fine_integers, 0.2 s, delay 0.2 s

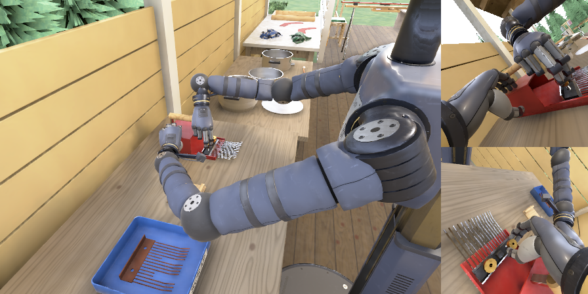R 561 -124 53, -1 2 -100, -51 86 2, 19, tips 15 29 124, 24 62 125, 6 63 125, -10 43 56, -22 42 51. L 656 -70 67, 35 -63 -69, -32 61 -72, 48, tips 15 -15 124, 21 -78 125, 4 -78 125, -13 -79 122, -28 -81 110. Base. Camera 157 630 628, 35 -74 -57, -91 -42 0
56077,-12429,5291,8342,-30202,-320,1919,1478,2860,12410,2359,6217,12521,569,6339,12531,-1010,4273,5613,-2211,4155,5101,65635,-6954,6716,-6646,26358,-11198,4801,1505,-1523,12437,2102,-7813,12538,371,-7834,12513,-1285,-7887,12171,-2778,-8068,10969,0,0,0

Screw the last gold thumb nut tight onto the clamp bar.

56124,-12588,4852,8309,-30184,-341,383,1506,3492,12301,2347,5831,12427,568,6023,12420,-980,4235,5574,-2153,4182,5147,65721,-6856,5062,-6840,26658,-10776,3320,1521,-1486,12433,2067,-7638,12526,439,-5869,12043,-1290,-7902,12172,-2773,-8086,10967,-20,-3,-1
